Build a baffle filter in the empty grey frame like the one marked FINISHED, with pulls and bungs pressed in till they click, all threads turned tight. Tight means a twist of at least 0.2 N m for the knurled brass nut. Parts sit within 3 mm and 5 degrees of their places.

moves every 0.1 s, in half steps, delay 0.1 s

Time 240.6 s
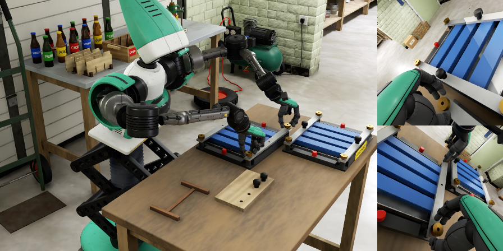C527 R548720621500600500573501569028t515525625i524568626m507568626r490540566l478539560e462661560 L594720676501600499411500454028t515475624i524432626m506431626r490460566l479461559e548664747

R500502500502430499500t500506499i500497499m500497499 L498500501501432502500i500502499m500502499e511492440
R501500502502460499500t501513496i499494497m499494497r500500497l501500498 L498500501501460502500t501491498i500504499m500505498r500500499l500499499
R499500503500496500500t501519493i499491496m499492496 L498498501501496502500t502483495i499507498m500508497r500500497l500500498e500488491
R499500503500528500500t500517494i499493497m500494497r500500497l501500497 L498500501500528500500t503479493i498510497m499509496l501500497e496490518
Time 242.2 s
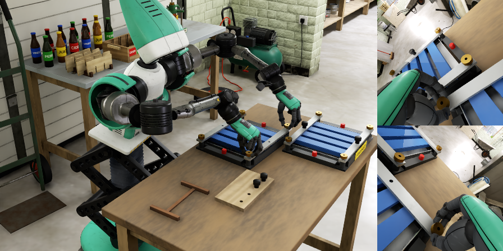C527 R548721621500600500584500445017t515531624i524562625m506564625r490542557l478541551e476658570 L594720676501600500435500576017t516469624i524437625m505437625r490459557l478459551e537668769

R500498500500588500500 L503500501499588503500t498488496i498508498m501506498
R500500500501590502500t502519494i498492498m500491497e554498560 L503500501499590503500t498490497i499506498m501504498
R500500500501596502500t502520493e551490568 L503500501499596503500t497492498i499505499m501503499
R500500500499602503500i498491497e546478575 L503500501501602502500
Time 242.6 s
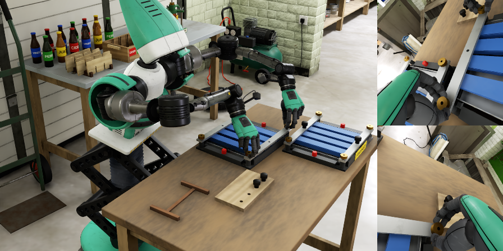C527 R548721621500600500540500408017t515531624i524562625m506564625r490543556l478542551e485658579 L594720676501600500487500599017t516469624i524437626m506437625r490457556l478458551e540670765

R499500498498606501500m499491496e539470579 L500500500501606502500i498506498
R499500498498606501500t502517495i499492498m499492497e531472576 L499502498499608503500t499494498i499506498
R500498500500586500500t501508498i499497499m500496499e521484557 L499500498499588503500t500497499i499503499m500502499
R500498500502554499500t500500499i500501500m501500500e510490533 L499500498501556502500t501500500i500500501m500500499
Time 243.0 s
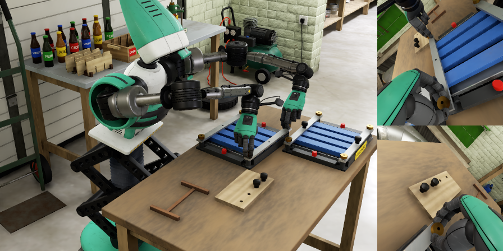C527 R549721621499600499456499410017t515531624i524562625m506564625r490543556l478542551e495652599 L594720676501600499566500575018t515469624i524436626m507437625r490457556l478458551e550671743

R498498501502526499500t500499500i500501500m501501500 L498500501503528501500t500501500i500499500m500499500
R498498501500510500500t500499500i500502500m500502500 Lt499502500i500498500m500498500
Rt500498500i500502500m500502500 L498500501501502502500t499502500i500498500m500497501
Rt500497500i500504500m500504500 Lt500504500i500496500m500496500
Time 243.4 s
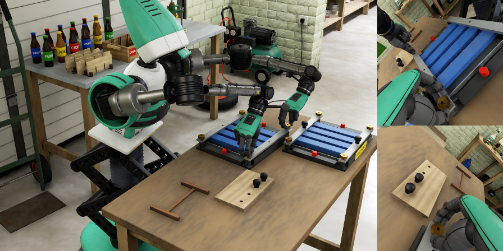C527 R548721620500600500440499420022t515528624i524564625m507566625r490543556l478542551e495652601 L594720676501600500579499561022t515471624i524434626m506435625r490457556l478458551e551671738

Rm500503500 Lm500495500r500502504l500502504
Ri500503500r500499502l500499501 Lt500503500m500497499r500501503l500501503
Rt500499500r500500504l500499503 Li499500499m500499500r500502506l501502505
R500500500500490500500t500499500r500499504l500499503 L500498500500490500500r500500504l500500503
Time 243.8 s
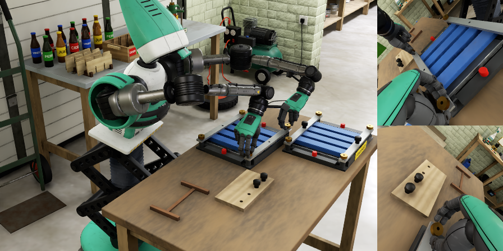C527 R548721621499600500440499420028t515526624i524568625m507569625r490542557l478541552e495652600 L594720676500600500579500561030t515475624i524430626m506430625r490458559l478460554e551671738

R500500500500476500500r500498506l501499506 L498498501500476500500r500500504l500500503
R500498500500446500500r500498505e484474483 L498498501500448500500r500500502l500500502
R498498501500414500500r500499504l501499504 L498498501499416498500r500500502
R497498499500398500500r500500502e462460457 L496496502499398498500r500500502l501500501
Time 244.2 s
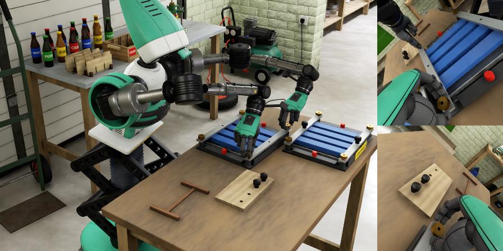C527 R549721620499600500458499409029t515525624i524569625m507569625r490541563l479540558e494649599 L594720676500600500565500576030t515475624i524431625m506430625r490459564l478460557e549671744

R496498502500394500500r500500502 L496498502500392500500l501500501
R497498499500398500500e452470446 L497498499500396500500r500501501
R500498500500402500500 L499496498497402499500r500501501l500501501
R497498499500406500500 L497498499497406499500e471484540
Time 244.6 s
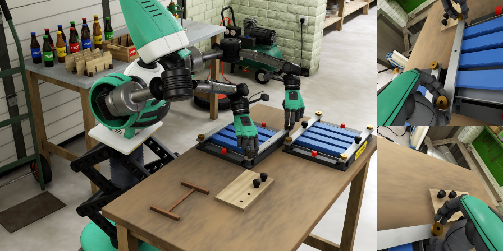C527 R548721621500600499542500409029t515525624i524569625m507569625r490540566l479539559e482641585 L594720676500600501485499599030t515475624i523431625m506430625r490459566l479460559e539670766

R497498499502410499500 L497500499499408498500
R499500498502412499500e442506440 L498498496499410498500
R499502498500410500500 L499500498500408500500
R499500498500408500500 L502498499500406500500
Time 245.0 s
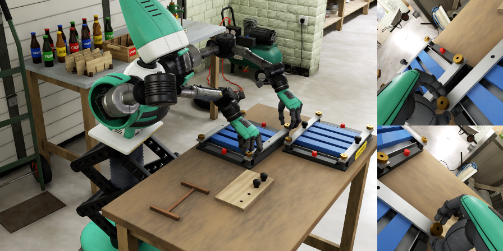C527 R548721621500600500586500449029t515525624i524569625m507569625r490540566l479539559e473641575 L593720676500600500432500573030t515475624i523431625m506430625r490460566l478461559e537668769

R499500498502412499500e449522454 L502498499500410500500e526484459
R500500496502418499500 L499500498502414499500
R503498496500422500500 L500498500502418499500
R504500498501424502500 L500500500502422499500
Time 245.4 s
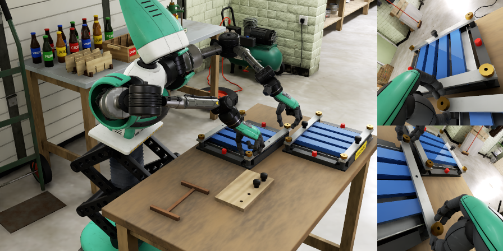C527 R548721621500600499599500514029t515525624i524569625m507569625r490540566l479539559e462646565 L593720676500600499401501515030t515475624i523431625m506430625r490460566l478461559e541665762

R503500501503428501500e496566475 L502500499503426501500e529488435
R500500500503426501500t500502500i500498500m499497500e505594475 L500502500501426502500t500498500i500502500m500503500
R499502498500416500500t500504500i500496500m499495500e520608487 L500500500501416502500t500496500i500504500m500505500
R499502498502408499500i500496500m500495500e534592505 L499500498503408501500t500496500m500505500
